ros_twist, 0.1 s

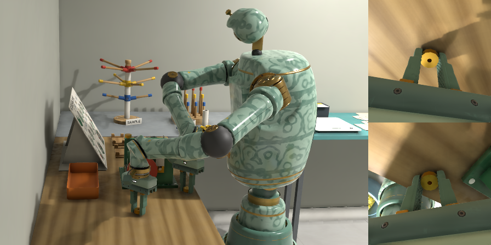R 316 84 16, 0 0 -100, 77 -64 0, 25. L 494 279 18, 1 0 -100, 78 -63 1, 25. Base. Camera 503 1817 708, -9 -97 -25, -100 8 5

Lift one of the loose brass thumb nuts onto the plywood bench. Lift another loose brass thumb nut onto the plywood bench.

right_twist: {linear: {x: 0.001, y: 0.004, z: -0.014}, angular: {x: -0.01, y: 0.02, z: -0.01}}
right_gripper: {position: 0.043}
left_twist: {linear: {x: 0.000, y: 0.000, z: -0.011}, angular: {x: -0.01, y: 0.01, z: -0.03}}
left_gripper: {position: 0.043}
cmd_vel: {linear: {x: 0.000, y: 0.000}, angular: {z: 0.00}}
